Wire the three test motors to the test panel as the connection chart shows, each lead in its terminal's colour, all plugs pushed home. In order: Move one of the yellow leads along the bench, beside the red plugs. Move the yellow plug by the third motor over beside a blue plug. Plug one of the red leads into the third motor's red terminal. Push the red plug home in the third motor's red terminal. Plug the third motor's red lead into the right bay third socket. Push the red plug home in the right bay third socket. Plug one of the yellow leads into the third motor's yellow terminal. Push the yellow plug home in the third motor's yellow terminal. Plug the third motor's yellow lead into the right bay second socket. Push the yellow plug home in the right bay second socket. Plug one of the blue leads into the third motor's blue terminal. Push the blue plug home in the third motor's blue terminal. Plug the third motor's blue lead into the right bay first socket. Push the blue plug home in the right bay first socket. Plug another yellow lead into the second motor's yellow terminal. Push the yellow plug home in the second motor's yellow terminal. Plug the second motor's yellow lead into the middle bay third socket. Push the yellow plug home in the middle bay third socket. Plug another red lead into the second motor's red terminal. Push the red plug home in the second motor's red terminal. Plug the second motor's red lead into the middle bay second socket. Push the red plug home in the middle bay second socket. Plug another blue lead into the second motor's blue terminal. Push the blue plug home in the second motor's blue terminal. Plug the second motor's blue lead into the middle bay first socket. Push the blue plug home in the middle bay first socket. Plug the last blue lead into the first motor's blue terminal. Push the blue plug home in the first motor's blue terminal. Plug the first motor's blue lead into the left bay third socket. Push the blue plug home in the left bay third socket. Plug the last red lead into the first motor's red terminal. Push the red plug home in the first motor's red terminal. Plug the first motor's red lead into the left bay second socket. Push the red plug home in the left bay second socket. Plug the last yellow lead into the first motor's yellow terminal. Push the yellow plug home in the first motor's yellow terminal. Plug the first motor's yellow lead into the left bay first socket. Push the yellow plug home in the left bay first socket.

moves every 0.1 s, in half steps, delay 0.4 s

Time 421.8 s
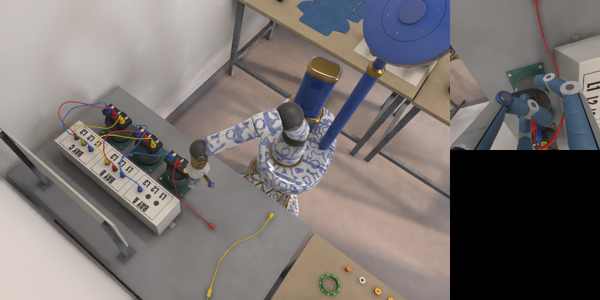C561 R504827390501600500400501495033t500528602i520512647m480511646e574731406

R512526462493532479500
R514526464494532481500
R514526464492530481500
R515524466489530480500
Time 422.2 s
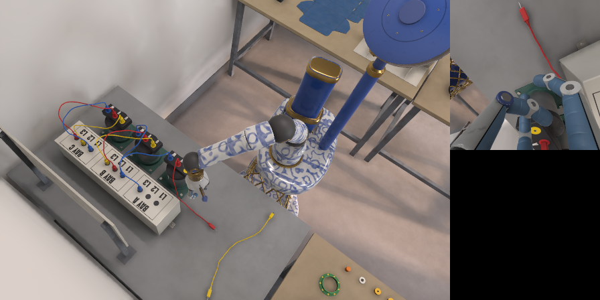C561 R508833380515599498403515518033t500528602i520512647m480511646e569737400

R516524470489532480500
R515526468487532480500
R517532467488530482500
R518546471488524484500
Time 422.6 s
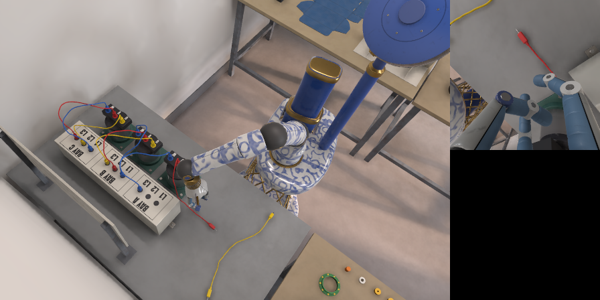C561 R511838372528595488413530538033t500528602i520512647m480511646e563742397

R519558475489520488500
R516560480
R512550489498504498500
R507530494
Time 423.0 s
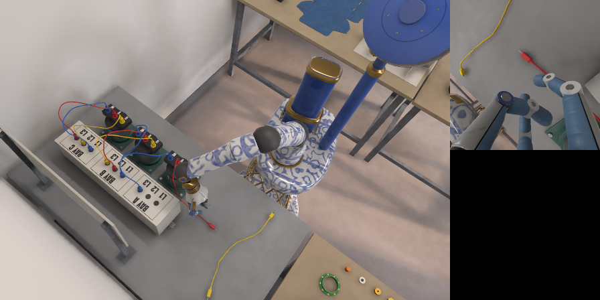C561 R514843366536590476426543552033t500528602i520512647m480511646e560745396

R502510500
hold
hold
R506512490
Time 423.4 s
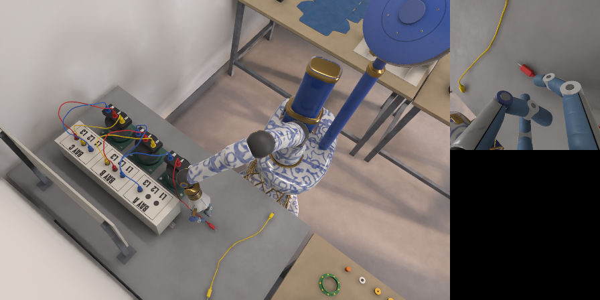C561 R518855361539587468434550556033t500528602i520512647m480511646e556750394

R513524483
R515530482
R513530485
R510526490
